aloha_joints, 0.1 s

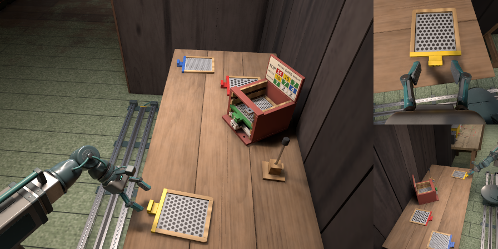R joints -64 84 4 29 -43 -72 79, 421 425 68, 69 -7 -72, -10 -100 0, 65. Torso joints 649. Base. Camera 618 -25 868, -8 71 -70, 99 11 -1
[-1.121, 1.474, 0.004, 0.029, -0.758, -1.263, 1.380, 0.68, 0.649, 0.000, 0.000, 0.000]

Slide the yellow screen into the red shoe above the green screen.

[-1.078, 1.427, 0.010, 0.034, -0.730, -1.203, 1.371, 0.57, 0.649, 0.000, 0.000, 0.000]
